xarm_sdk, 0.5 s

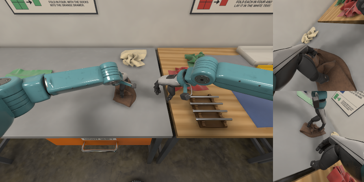R 510 -124 892, 0 0 -100, 71 71 0, 40, tips 15 19 124, 21 74 125, 4 74 125. L 584 68 850, 0 0 -100, -99 11 0, 72, tips 15 -3 124, 21 -90 125, 4 -91 125. Base. Head 0 49. Camera 163 0 1317, 66 0 -75, 0 -100 0
right.set_servo_cartesian([510.3, -123.6, 892.5, 179.9, 0.0, 134.9])
right.set_gripper_position(353)
right.move_thumb(15.0, 19.3, 124.3)
right.move_index(21.1, 74.3, 125.4)
right.move_middle(4.0, 74.1, 125.1)
left.set_servo_cartesian([584.0, 68.3, 849.8, 179.7, -0.1, -96.2])
left.set_gripper_position(639)
left.move_thumb(14.9, -3.3, 124.0)
left.move_index(20.8, -90.0, 125.2)
left.move_middle(3.8, -90.8, 125.3)
base.move(0.0, 0.0, 0.0)
head.move(0.1, 48.7)

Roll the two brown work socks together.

right.set_servo_cartesian([510.4, -123.5, 892.2, 179.9, 0.0, 134.9])
right.set_gripper_position(354)
right.move_thumb(15.2, 19.9, 124.2)
right.move_index(21.1, 74.4, 125.4)
right.move_middle(4.1, 74.2, 124.8)
left.set_servo_cartesian([592.1, 68.5, 849.1, 180.9, 0.0, -94.1])
left.set_gripper_position(642)
left.move_thumb(15.0, -2.7, 124.1)
left.move_index(20.8, -90.1, 125.1)
left.move_middle(3.8, -90.6, 125.1)
base.move(0.2, 0.0, 0.0)
